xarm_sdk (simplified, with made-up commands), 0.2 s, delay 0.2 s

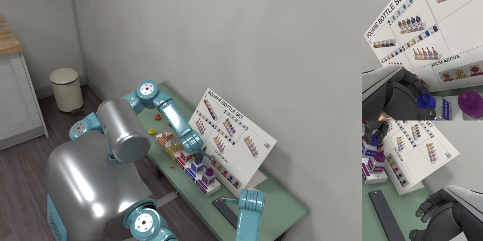R 439 -342 153, 0 0 -100, 92 39 0, 25, tips 15 27 124, 24 67 125, 6 66 125. L 478 -28 104, 0 0 -100, -82 -57 0, 24, tips 16 -28 124, 24 -67 125, 6 -68 124. Base. Camera -148 -657 1092, 47 58 -66, 81 -59 6
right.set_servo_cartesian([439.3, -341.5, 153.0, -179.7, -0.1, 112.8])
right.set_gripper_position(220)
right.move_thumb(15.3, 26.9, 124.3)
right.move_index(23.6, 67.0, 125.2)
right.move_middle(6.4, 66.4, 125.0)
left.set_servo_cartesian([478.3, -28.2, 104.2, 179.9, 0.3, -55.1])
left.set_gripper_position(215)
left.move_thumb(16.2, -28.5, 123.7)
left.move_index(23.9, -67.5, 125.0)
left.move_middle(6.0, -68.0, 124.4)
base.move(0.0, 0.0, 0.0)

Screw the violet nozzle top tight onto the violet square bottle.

right.set_servo_cartesian([439.5, -341.4, 152.9, -179.7, 0.0, 112.8])
right.set_gripper_position(222)
right.move_thumb(15.3, 26.5, 124.6)
right.move_index(23.6, 67.2, 125.3)
right.move_middle(6.4, 66.6, 125.1)
left.set_servo_cartesian([478.8, -29.1, 103.2, 179.5, 0.1, -103.6])
left.set_gripper_position(85)
left.move_thumb(18.3, -57.1, 112.4)
left.move_index(21.7, -52.1, 120.1)
left.move_middle(5.7, -53.5, 118.7)
